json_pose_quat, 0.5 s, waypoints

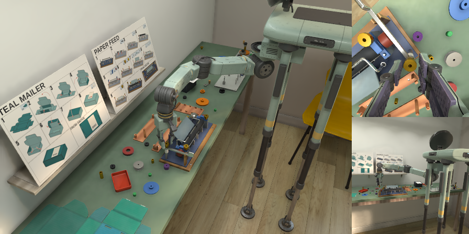R 477 622 901, 0 0 -100, 60 80 0, 29. Base. Camera -6 1540 1826, 34 -72 -61, -90 -43 0
{"arm": {"position": [0.477, 0.622, 0.901], "rotation": [0.000, 0.317, 0.949, 0.001], "gripper": 0.029}, "base": [0.000, 0.000, 0.000]}

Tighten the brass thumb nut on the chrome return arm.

{"arm": {"position": [0.477, 0.621, 0.902], "rotation": [-0.001, -0.058, 0.998, 0.002], "gripper": 0.017}}
